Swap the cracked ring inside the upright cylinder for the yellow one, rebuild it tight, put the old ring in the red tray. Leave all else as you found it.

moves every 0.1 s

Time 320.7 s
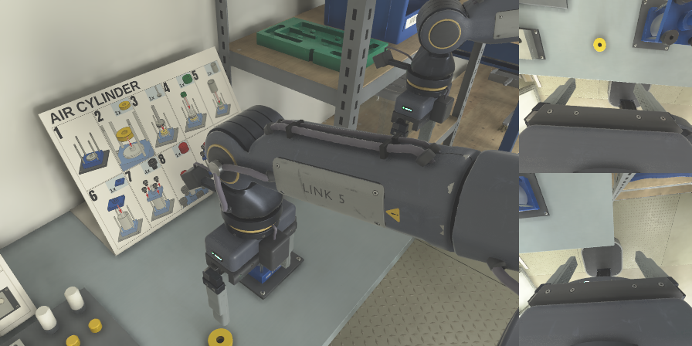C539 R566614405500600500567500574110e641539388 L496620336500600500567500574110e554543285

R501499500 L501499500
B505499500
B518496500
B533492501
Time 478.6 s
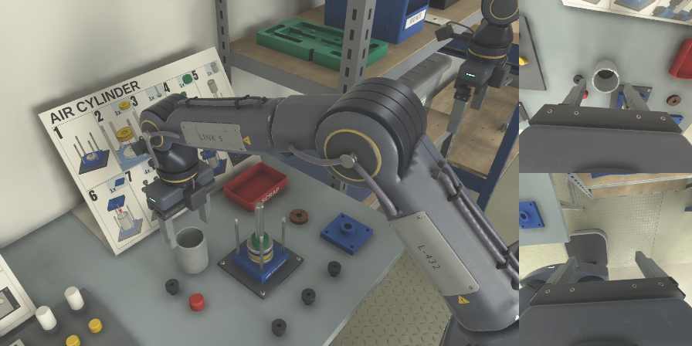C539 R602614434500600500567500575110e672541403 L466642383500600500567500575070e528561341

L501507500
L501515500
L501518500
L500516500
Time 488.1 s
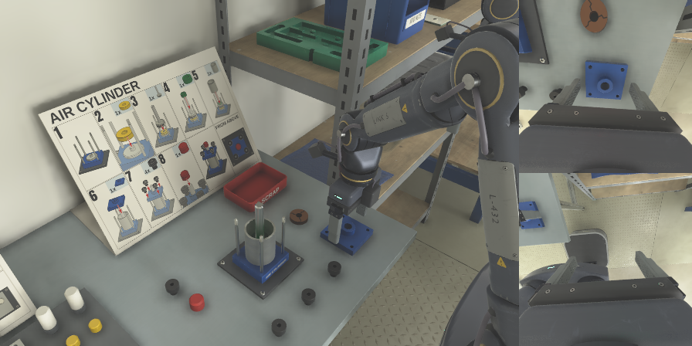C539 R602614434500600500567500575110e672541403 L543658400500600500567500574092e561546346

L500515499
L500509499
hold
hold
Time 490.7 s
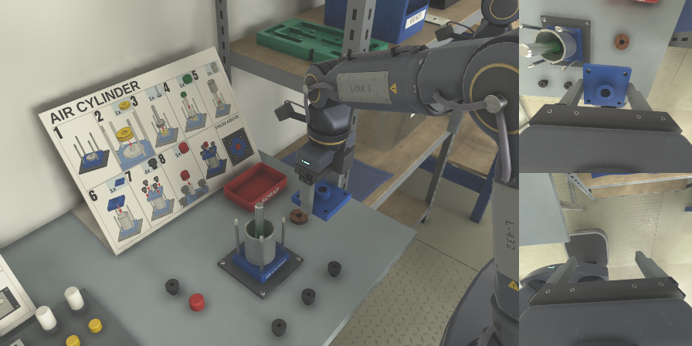C539 R602614434500600500567500575110e672541403 L524629393500600500567500574077e557540329

L462464484
L457475482
L456485481
L459491482
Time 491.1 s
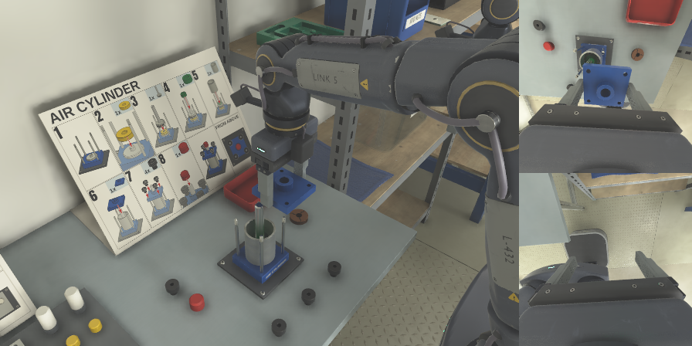C539 R602614434500600500567500575110e672541403 L506620386500600500567500574077e552541325

L469496486
L480503491
L489508495
L496506497
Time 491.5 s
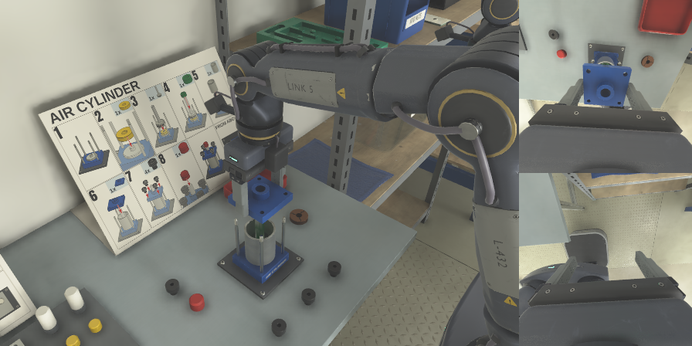C539 R602614434500600500567500575110e672541403 L498622382500600500567500574077e549542325

hold
L501499500
hold
hold
hold
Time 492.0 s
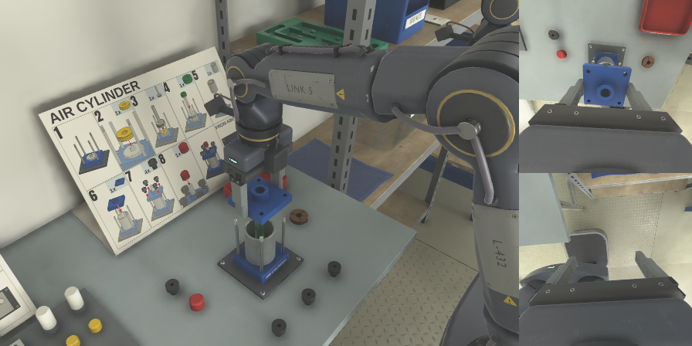C539 R602614434500600500567500575110e672541403 L498622383500600500567500574077e548542326

L501503499
L500507499
L500512499
L500514500
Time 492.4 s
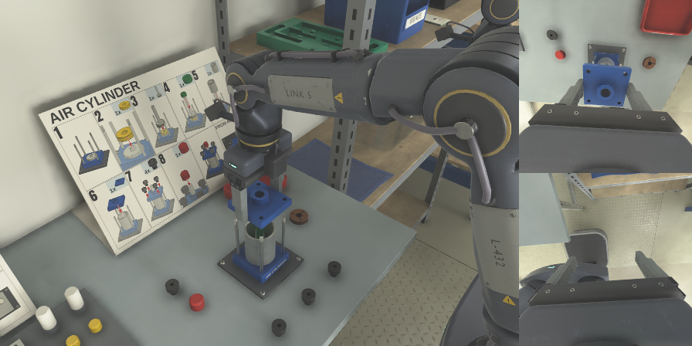C539 R602614434500600500567500575110e672541403 L498625383500600500567500574077e548543327

L501516500
L501516499
L501517499e499502508
L501517499
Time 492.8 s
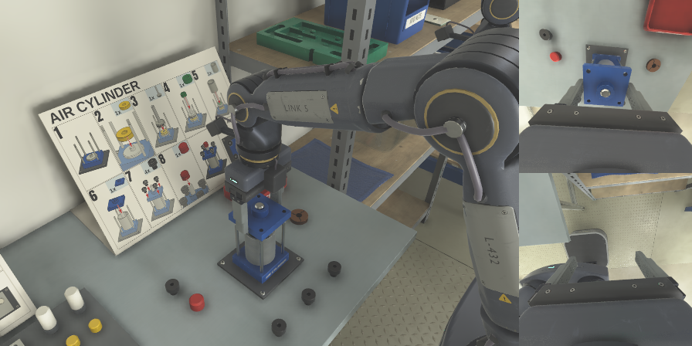C539 R602614434500600500567500575110e672541403 L498633383500600500567500574077e547544329

L501514500
L500511499
L501506499
hold
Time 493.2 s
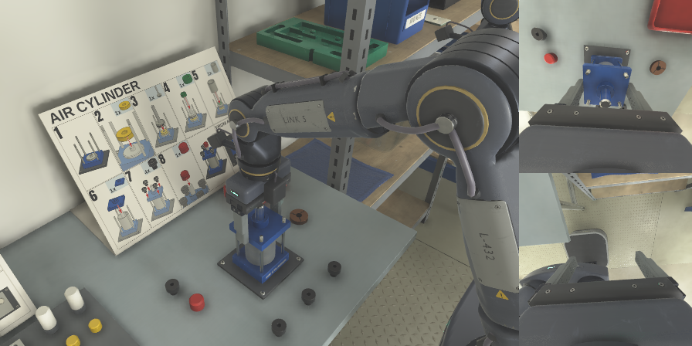C539 R602614434500600500567500575110e672541403 L498638383500600500567500574077e546545331

hold
hold
L500499499500500500515
hold
hold
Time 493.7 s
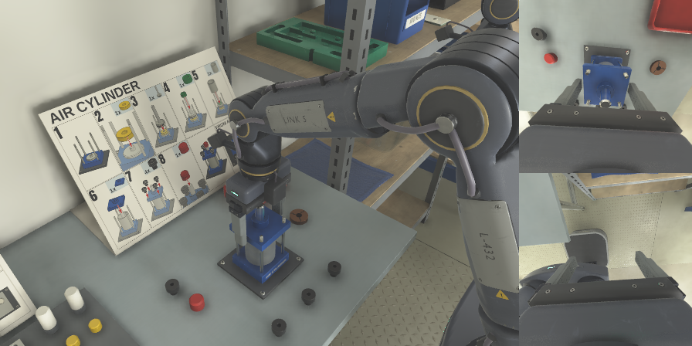C539 R602614434500600500567500575110e672541403 L498638383500600500567500574092e546545331

hold
hold
hold
L501489499
L501478499
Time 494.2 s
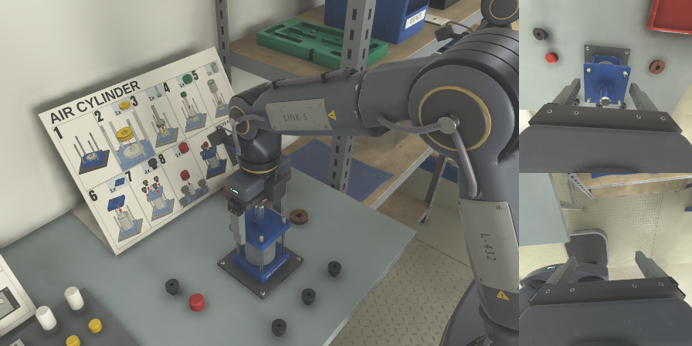C539 R602614434500600500567500575110e672541403 L498635383500600500567500574092e546544330

L500468499
L498466498
L489469495
L480480490500500500460
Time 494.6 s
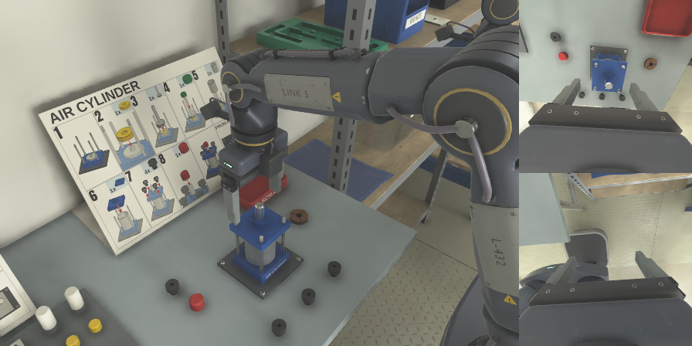C539 R602614434500600500567500575110e672541403 L495623381500600500567500574092e548543327

L468491485500500500460
L460501482500500500460
L456514480500500500460
L455524480500500500466
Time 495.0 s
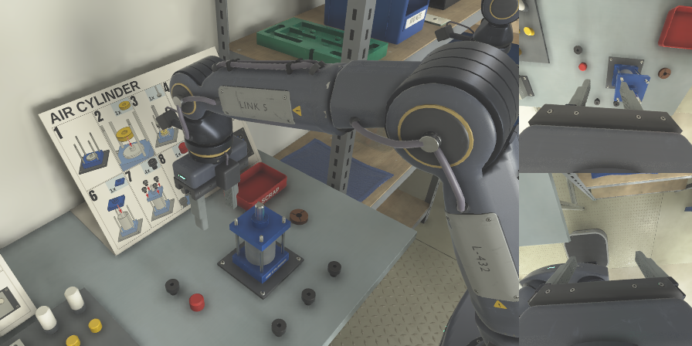C539 R602614434500600500567500575110e672541403 L478625374500600500567500574052e541547328

L459534482
L465541484
L471543486
L475542488
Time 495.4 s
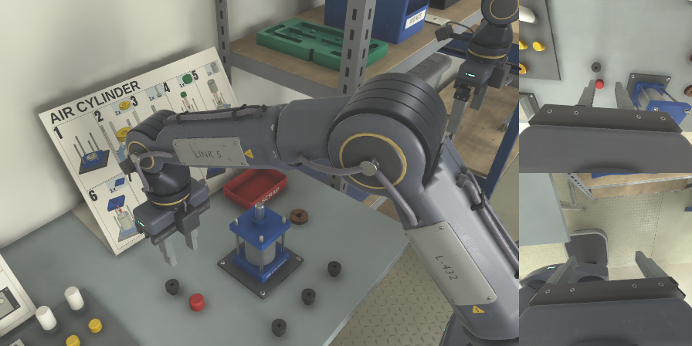C539 R602614434500600500567500575110e672541403 L463643368501600500567500574036e529555332

L480535491
L488523494
L495510497
hold
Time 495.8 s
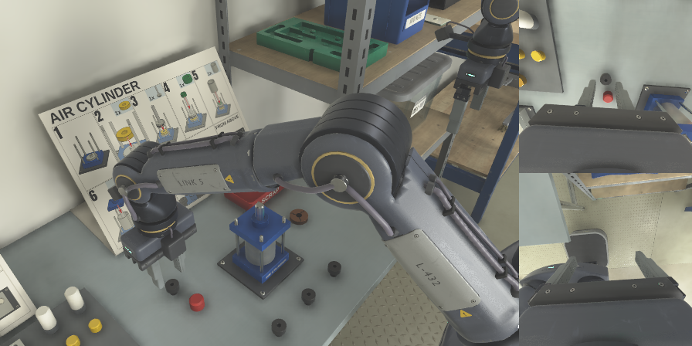C539 R602614434500600500567500575110e672541403 L458651366500600500567500574036e523561334

hold
hold
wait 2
L501507499
L501516499
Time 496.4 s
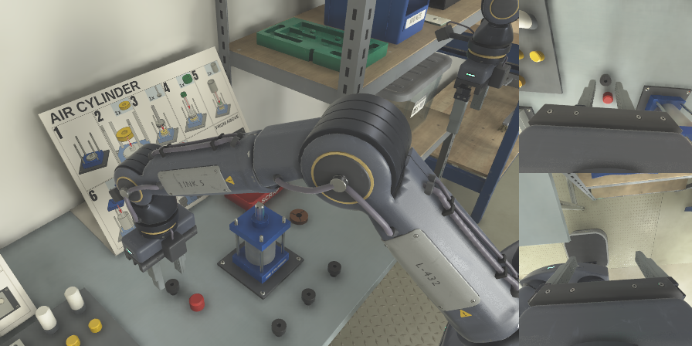C539 R602614434500600500567500575110e672541403 L459653366500600500567500574036e523562334

L501519500
L501517500
L501510499
L501503499
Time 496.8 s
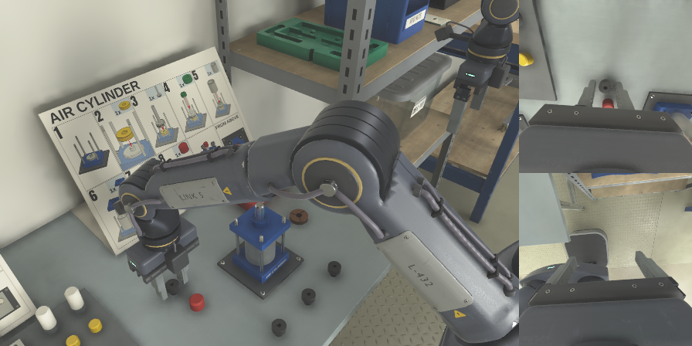C539 R602614434500600500567500575110e672541403 L459659366500600500567500574036e521564335

hold
L500499500500500500464
hold
hold
hold
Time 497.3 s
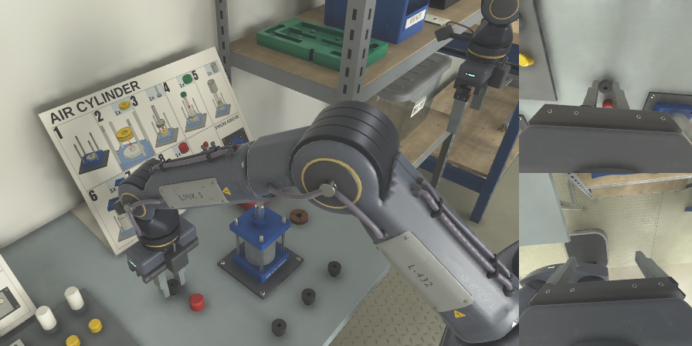C539 R602614434500600500567500575110e672541403 L458659366500600500567500574024e521564335

hold
hold
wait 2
L503490500500497500500
L507480501500491500500
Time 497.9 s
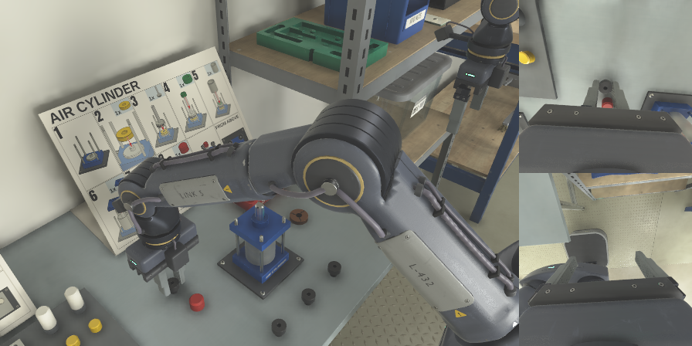C539 R601614434500600500567500575110e672541403 L459657366500600500565500576023e521564335

L515470505500479500500e520483504
L524466508500467500500
L531461510500457500500
L534458510500451500500
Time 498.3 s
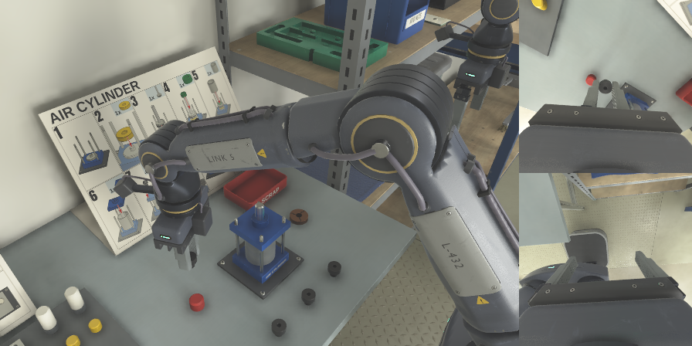C539 R602614434500600500567500575110e672541403 L469642370500600500518500598023e532555336

L535456511500448500500
L535457512500448499500
L536460512500449499500
L538464512500450499500
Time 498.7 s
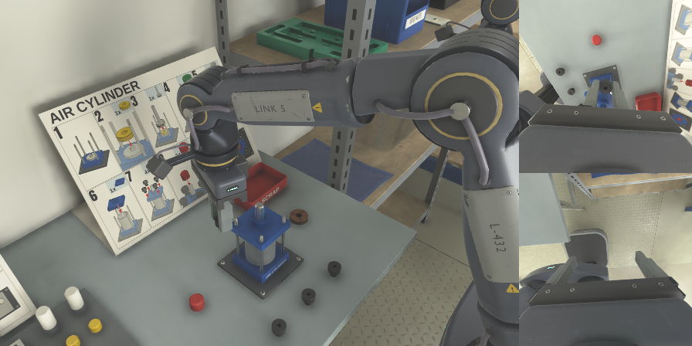C539 R602614434500600500567500575110e672541403 L484625375500600500446500584023e547546336

L541471513500451500500e537487502
L542480514500453500500
L542490514500456500500
L538499512500462499500
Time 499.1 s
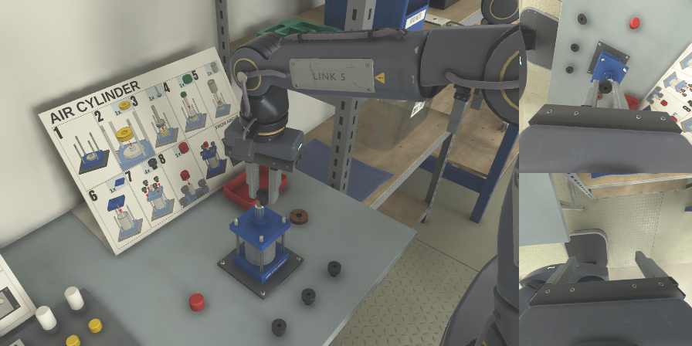C539 R602614434500600500567500575110e672541403 L502618381500600500405500533023e563541336

L529509509500472499500
L519517506500481500500
L510521503500490500500
L504520500
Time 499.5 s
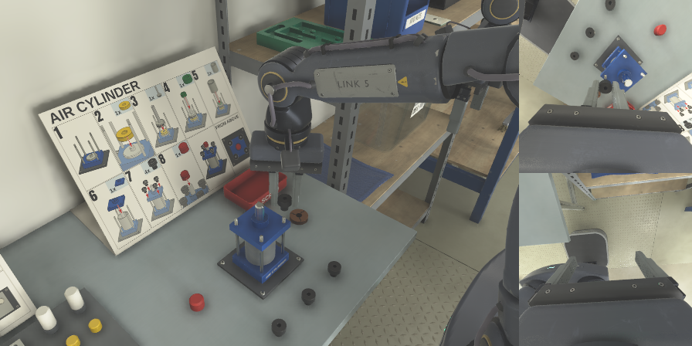C539 R602614434500600500567500575110e672541403 L509625383500600500400500509023e569541339

L500512499
hold
hold
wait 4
L500503498
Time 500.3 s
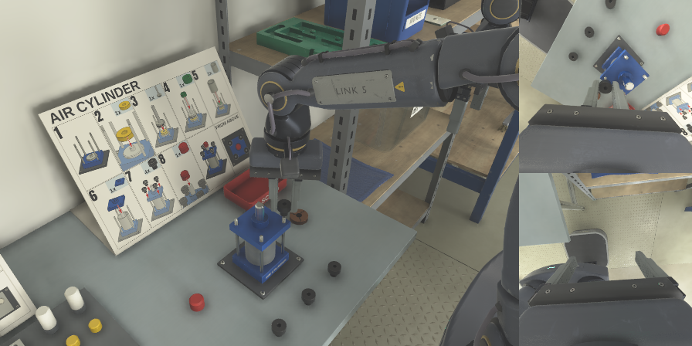C539 R602614434500600500567500575110e672541403 L509627383500600500400500509023e568542340

L500507498
L501509498
L501508499
L500505499
